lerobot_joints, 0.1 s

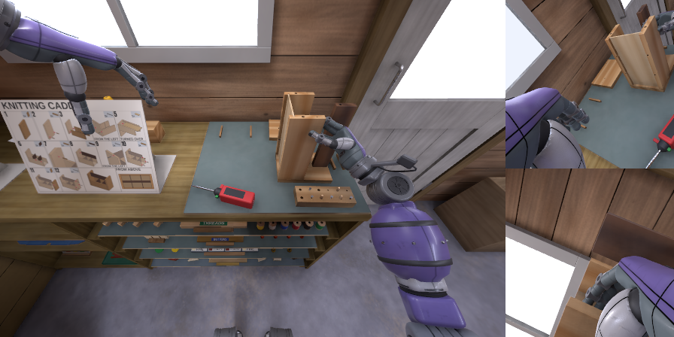R joints 27 23 5 108 106 -35 28, 525 -159 241, 23 94 26, 97 -23 0, 38, tips 15 21 124, 24 73 125, 6 73 126, -10 40 66. L joints 105 72 -50 118 95 -83 12, 443 241 335, 0 0 -100, -82 58 0, 96, tips 15 12 123, 21 -106 124, 4 -106 126, -12 -107 121. Torso joints 441. Base. Head 0 49. Camera 160 0 501, 66 0 -75, 0 -100 0
{"right_j1.pos": 27.0, "right_j2.pos": 22.8, "right_j3.pos": 4.8, "right_j4.pos": 108.2, "right_j5.pos": 105.6, "right_j6.pos": -35.2, "right_j7.pos": 28.0, "right_grip.pos": 39, "right_thumb_x.pos": 15.2, "right_thumb_y.pos": 20.6, "right_thumb_z.pos": 124.1, "right_index_x.pos": 23.9, "right_index_y.pos": 72.9, "right_index_z.pos": 125.4, "right_middle_x.pos": 6.5, "right_middle_y.pos": 73.4, "right_middle_z.pos": 125.6, "right_ring_x.pos": -10.4, "right_ring_y.pos": 40.2, "right_ring_z.pos": 65.7, "left_j1.pos": 105.5, "left_j2.pos": 71.8, "left_j3.pos": -49.5, "left_j4.pos": 118.1, "left_j5.pos": 95.4, "left_j6.pos": -82.8, "left_j7.pos": 11.9, "left_grip.pos": 100, "left_thumb_x.pos": 14.7, "left_thumb_y.pos": 12.4, "left_thumb_z.pos": 122.9, "left_index_x.pos": 21.1, "left_index_y.pos": -106.1, "left_index_z.pos": 123.9, "left_middle_x.pos": 3.9, "left_middle_y.pos": -106.0, "left_middle_z.pos": 125.6, "left_ring_x.pos": -12.4, "left_ring_y.pos": -107.1, "left_ring_z.pos": 121.1, "t1.pos": 440.7, "forward.pos": 0.0, "left.pos": 0.0, "turn_left.pos": 0.0, "pan.pos": 0.0, "tilt.pos": 49.0}

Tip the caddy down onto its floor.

{"right_j1.pos": 27.4, "right_j2.pos": 22.8, "right_j3.pos": 3.6, "right_j4.pos": 108.8, "right_j5.pos": 104.2, "right_j6.pos": -33.9, "right_j7.pos": 29.3, "right_grip.pos": 39, "right_thumb_x.pos": 15.3, "right_thumb_y.pos": 21.2, "right_thumb_z.pos": 124.1, "right_index_x.pos": 23.8, "right_index_y.pos": 73.0, "right_index_z.pos": 125.3, "right_middle_x.pos": 6.4, "right_middle_y.pos": 72.6, "right_middle_z.pos": 125.6, "right_ring_x.pos": -10.4, "right_ring_y.pos": 40.2, "right_ring_z.pos": 65.8, "left_j1.pos": 105.4, "left_j2.pos": 71.9, "left_j3.pos": -49.5, "left_j4.pos": 118.1, "left_j5.pos": 95.4, "left_j6.pos": -82.7, "left_j7.pos": 11.8, "left_grip.pos": 100, "left_thumb_x.pos": 14.8, "left_thumb_y.pos": 12.9, "left_thumb_z.pos": 123.5, "left_index_x.pos": 21.0, "left_index_y.pos": -106.3, "left_index_z.pos": 124.5, "left_middle_x.pos": 3.9, "left_middle_y.pos": -106.2, "left_middle_z.pos": 125.6, "left_ring_x.pos": -12.4, "left_ring_y.pos": -107.2, "left_ring_z.pos": 121.1, "t1.pos": 440.7, "forward.pos": 0.0, "left.pos": -0.2, "turn_left.pos": 0.0, "pan.pos": -0.1, "tilt.pos": 48.8}
